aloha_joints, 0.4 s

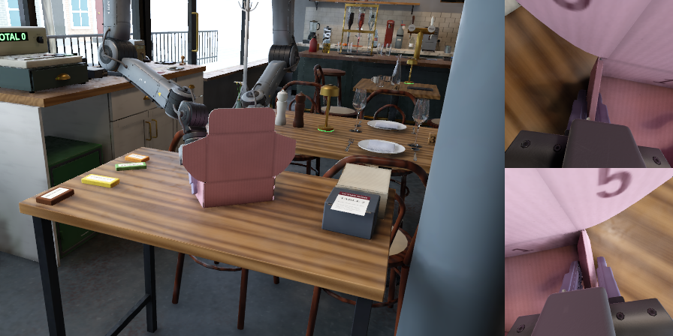R joints 3 7 -50 77 20 -47 24, 428 -25 856, 51 8 -86, 16 -99 0, 26. L joints -11 10 -33 84 27 -42 21, 396 165 841, 53 9 -85, 17 -98 0, 10. Torso joints 663. Camera 1487 -93 1305, -92 18 -34, 17 98 5
[-0.200, 0.173, -0.569, 1.469, 0.473, -0.729, 0.369, 0.11, 0.045, 0.131, -0.864, 1.336, 0.345, -0.826, 0.424, 0.28, 0.663]

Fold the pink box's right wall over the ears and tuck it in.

[-0.201, 0.172, -0.581, 1.449, 0.486, -0.682, 0.374, 0.05, 0.045, 0.139, -0.877, 1.300, 0.364, -0.738, 0.434, 0.15, 0.662]
